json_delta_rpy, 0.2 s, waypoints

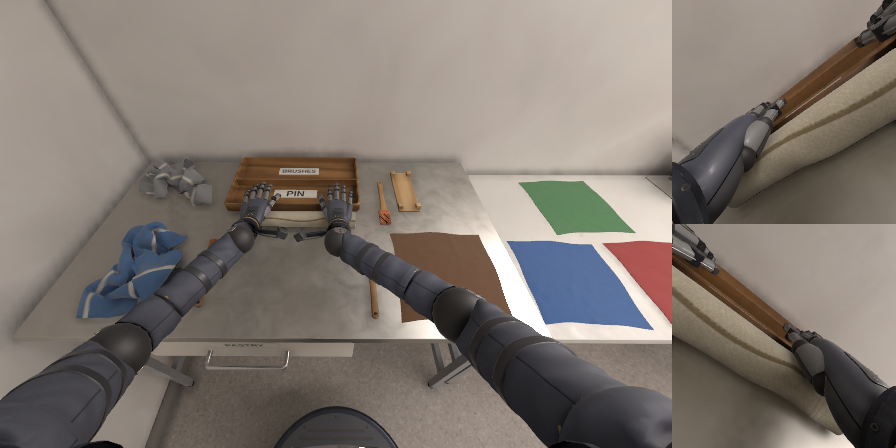R 711 8 848, 51 0 -86, 86 0 51, 28, tips 56 104 75, 26 140 101, 4 153 102, -18 145 97, -40 123 85. L 719 228 848, 51 0 -86, -86 -1 -51, 31, tips 58 -103 74, 27 -143 97, 5 -153 102, -18 -145 97, -40 -122 86. Base. Head 0 49. Camera 127 0 1477, 66 0 -75, 0 -100 0

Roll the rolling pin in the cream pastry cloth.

{"right": {"position": {"x": 1.2, "y": 0.1, "z": -2.3}, "rotation": {"roll": -0.3, "pitch": -0.3, "yaw": 0.0}, "thumb": {"thumb_x": -0.2, "thumb_y": 0.1, "thumb_z": -1.0}, "index": {"index_x": 0.3, "index_y": 3.1, "index_z": -4.1}, "middle": {"middle_x": 0.0, "middle_y": 0.0, "middle_z": -0.1}, "ring": {"ring_x": 0.1, "ring_y": -0.1, "ring_z": 0.1}, "little": {"little_x": 0.0, "little_y": 0.0, "little_z": 0.1}}, "left": {"position": {"x": 1.0, "y": 1.6, "z": -3.2}, "rotation": {"roll": 0.2, "pitch": -0.2, "yaw": 0.0}, "grip": 0.30, "thumb": {"thumb_x": -5.6, "thumb_y": -2.0, "thumb_z": 1.0}, "index": {"index_x": 0.0, "index_y": -0.4, "index_z": -0.4}, "middle": {"middle_x": -0.1, "middle_y": 0.0, "middle_z": 0.0}, "ring": {"ring_x": 0.0, "ring_y": -0.4, "ring_z": -0.2}, "little": {"little_x": 0.0, "little_y": -0.1, "little_z": -0.1}}, "base": {"forward": -0.1, "left": 0.0, "turn_left": 0.0}}
